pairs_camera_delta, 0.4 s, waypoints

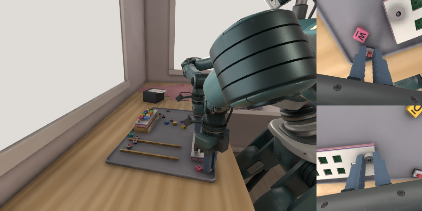R 168 102 754, 0 95 32, 12 -32 94, 15. L 160 191 553, 1 94 33, 77 -22 60, 13. Base. Camera 390, 0 -94 -33

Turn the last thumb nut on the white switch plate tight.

R: position x=+0 y=+0 z=+0 rotation rx=+0.4 ry=+38.1 rz=+12.8 grip=+15 | L: position x=+0 y=+0 z=+0 grip=-13 | base forward=+0 left=+0 turn_left=+0.0
